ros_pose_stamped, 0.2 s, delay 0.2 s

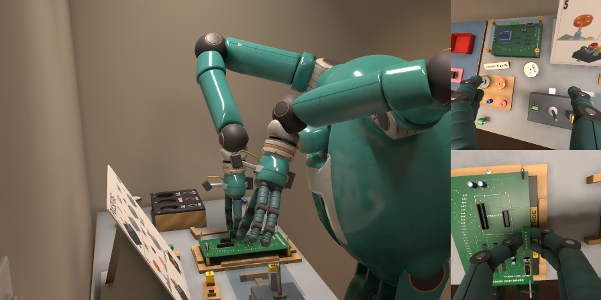R 328 -101 57, 4 -1 -100, -1 -100 1, 6, tips 0 -11 145, 12 12 146, -12 12 146. L 382 422 202, 43 23 -87, 6 -97 -23, 126, tips 0 75 145, 12 -74 147, -12 -74 147. Base. Camera 605 1688 600, -14 -97 -18, -99 16 -7
right_pose: {position: {x: 0.3279, y: -0.1012, z: 0.0571}, orientation: {x: 1.000, y: -0.007, z: 0.021, w: 0.004}}
right_gripper: {position: 0.0058}
right_thumb: {thumb_x: 0.0000, thumb_y: -0.0113, thumb_z: 0.1449}
right_index: {index_x: 0.0115, index_y: 0.0115, index_z: 0.1461}
right_middle: {middle_x: -0.0115, middle_y: 0.0116, middle_z: 0.1460}
left_pose: {position: {x: 0.3818, y: 0.4218, z: 0.2016}, orientation: {x: -0.968, y: -0.003, z: -0.221, w: 0.119}}
left_gripper: {position: 0.1261}
left_thumb: {thumb_x: 0.0000, thumb_y: 0.0751, thumb_z: 0.1454}
left_index: {index_x: 0.0115, index_y: -0.0741, index_z: 0.1465}
left_middle: {middle_x: -0.0115, middle_y: -0.0741, middle_z: 0.1465}
base: {forward: 0.0000, left: 0.0000, turn_left: 0.000}

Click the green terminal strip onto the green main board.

right_pose: {position: {x: 0.3288, y: -0.1019, z: 0.0495}, orientation: {x: 1.000, y: -0.007, z: 0.022, w: 0.004}}
right_gripper: {position: 0.0000}
right_thumb: {thumb_x: 0.0000, thumb_y: 0.0208, thumb_z: 0.1241}
right_index: {index_x: 0.0115, index_y: -0.0150, index_z: 0.1314}
right_middle: {middle_x: -0.0115, middle_y: -0.0149, middle_z: 0.1321}
left_pose: {position: {x: 0.3819, y: 0.4218, z: 0.2015}, orientation: {x: -0.968, y: -0.003, z: -0.221, w: 0.119}}
base: {forward: 0.0001, left: 0.0000, turn_left: 0.000}
